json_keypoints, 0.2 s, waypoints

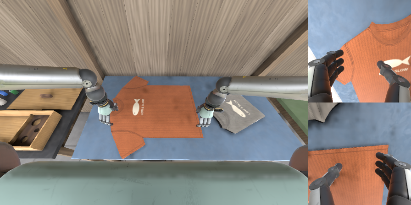R 436 -309 903, 0 -1 -100, -100 1 0, 83, tips 0 -53 145, 23 48 147, 0 48 147, -23 48 147. L 432 268 948, 0 1 -100, 95 -31 -1, 84, tips 0 54 145, 23 -48 147, 0 -48 147, -23 -48 147. Base. Head 0 55. Camera 127 0 1540, 57 0 -82, 0 -100 0
{"right": {"points": [436.6, -307.6, 1022.9, 487.7, -309.2, 902.8, 384.6, -308.0, 903.1], "thumb": [0.0, -53.3, 145.0], "index": [23.0, 47.5, 146.6], "middle": [0.0, 47.5, 146.6], "ring": [-23.0, 47.5, 146.6]}, "left": {"points": [432.0, 267.4, 1067.9, 480.8, 251.9, 947.6, 382.3, 284.1, 948.2], "thumb": [0.0, 53.7, 145.1], "index": [23.0, -47.5, 146.6], "middle": [0.0, -47.5, 146.6], "ring": [-23.0, -47.5, 146.6]}, "base": [0.0, 0.0, 0.000], "head": [0.001, 0.961]}

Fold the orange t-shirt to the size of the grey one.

{"right": {"points": [436.5, -307.7, 1010.5, 484.0, -309.1, 890.3, 388.4, -308.1, 890.6], "thumb": [0.0, -49.5, 145.0], "index": [23.0, 43.5, 146.6], "middle": [0.0, 43.5, 146.6], "ring": [-23.0, 43.5, 146.6]}, "left": {"points": [435.2, 280.4, 1039.4, 481.2, 271.4, 919.1, 387.9, 290.6, 919.7], "thumb": [0.0, 48.7, 145.1], "index": [23.0, -43.5, 146.7], "middle": [0.0, -43.5, 146.7], "ring": [-23.0, -43.5, 146.7]}, "base": [0.1, 0.1, 0.000], "head": [-0.001, 0.961]}
